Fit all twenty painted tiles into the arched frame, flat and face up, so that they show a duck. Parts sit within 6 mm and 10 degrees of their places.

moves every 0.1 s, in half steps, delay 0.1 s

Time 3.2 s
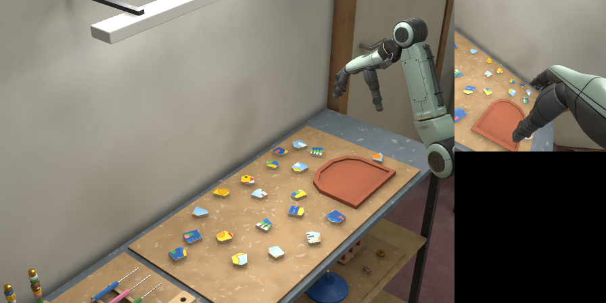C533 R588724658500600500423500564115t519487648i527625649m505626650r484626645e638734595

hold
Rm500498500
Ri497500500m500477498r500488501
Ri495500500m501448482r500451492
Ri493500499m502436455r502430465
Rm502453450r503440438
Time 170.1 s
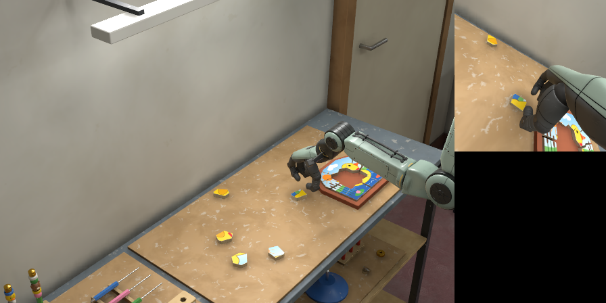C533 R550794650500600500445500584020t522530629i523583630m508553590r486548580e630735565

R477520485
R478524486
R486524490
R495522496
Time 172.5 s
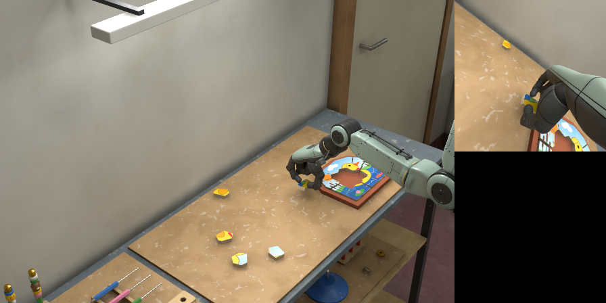C533 R552793649500600500427500568013t523533629i523577631m508554577r486550569e632735565

R535496512500454500500
R537498511499452498500
R541500510499448498500
R542500512500446500500
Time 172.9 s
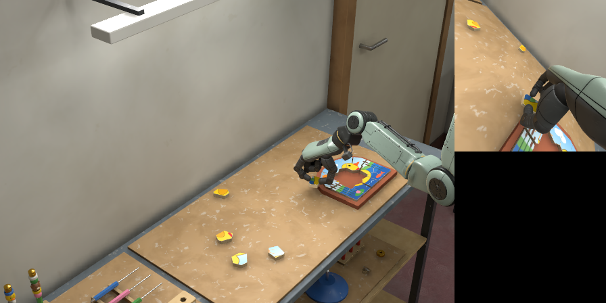C533 R560792651500600500407500538013t523533629i523577631m508554576r486551567e631735569

R545500512499444498500
R546500514499442498500
R546502514499442498500
R547502511499442498500
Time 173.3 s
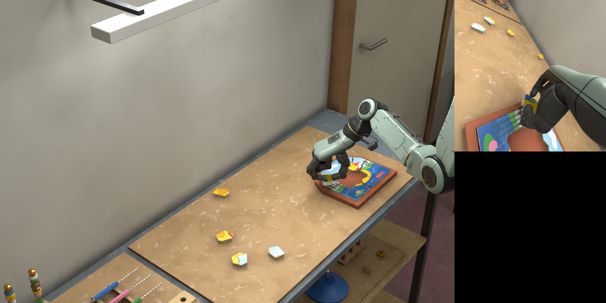C533 R570792653499600501400499496013t523533629i523577631m508554576r486551567e630733579

R547502511499442498500
R545504512498442497500t499505498r500501500
R544506511498444497500
R539508510500452497500
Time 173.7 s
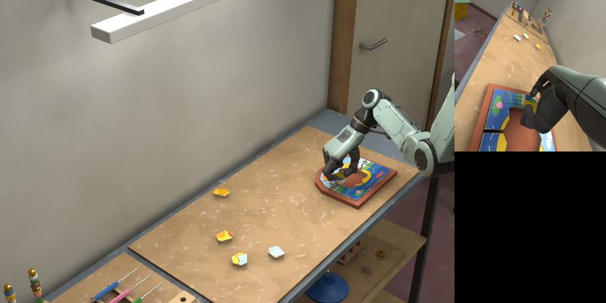C533 R580792656499600500412499453013t523533629i523577631m508554576r486551567e628730592

R527510508500464497500
R515508504499478496500
R506502501
hold
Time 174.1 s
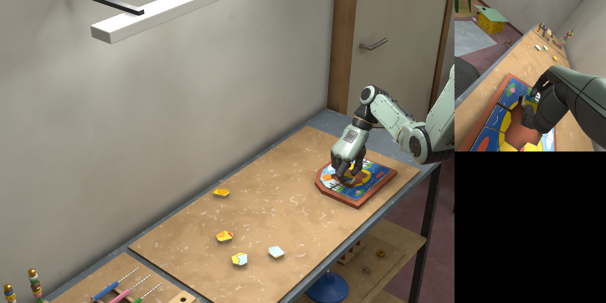C533 R586794657499600500428500430013t522533629i523577631m508554576r486552567e626726600

R502500499500500500500
hold
hold
R499504498500502500500
